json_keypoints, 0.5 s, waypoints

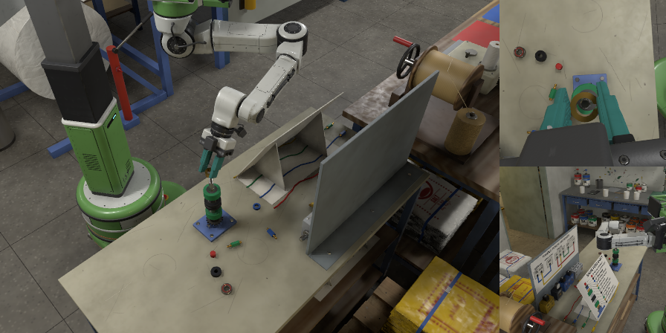R 507 -376 274, -24 -45 -86, -88 47 0, 32. Base. Camera 794 -1254 1231, -12 69 -72, 98 18 0
{"arm": {"points": [536.7, -321.9, 377.3, 530.2, -387.9, 274.0, 484.7, -363.5, 274.2]}, "base": [0.0, 0.0, 0.000]}

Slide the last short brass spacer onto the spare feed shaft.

{"arm": {"points": [535.8, -322.9, 330.4, 516.0, -381.6, 227.2, 498.3, -372.2, 227.2]}, "base": [-0.1, -0.2, 0.000]}
